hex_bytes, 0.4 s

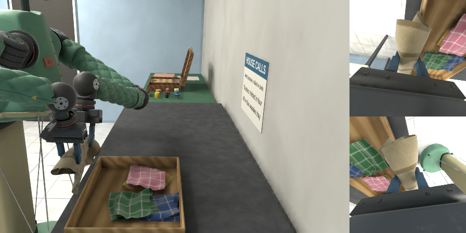R -314 418 892, 1 98 18, -100 0 5, 36. L -310 419 1026, -2 96 -27, 100 0 -6, 36. Base. Camera 1431, 1 29 96, 100 -2 0

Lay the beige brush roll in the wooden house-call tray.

9D982291A7EE80C81CAF56D57D99D37F6801813B0A800800800
